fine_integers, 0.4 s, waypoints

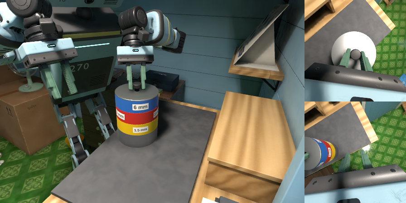R 549 -259 236, 41 6 -91, 17 -99 1, 32. L 559 -45 200, 39 -23 -89, -51 -86 0, 29. Camera 1018 -389 437, -67 59 -45, 66 75 3
54941,-25915,23625,-30293,-2552,-6657,3198,55894,-4518,20022,28324,-7824,6860,2880

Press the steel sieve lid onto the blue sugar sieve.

55055,-25909,23614,-30293,-2553,-6647,3198,55951,-4538,20236,28519,-7914,6454,4379
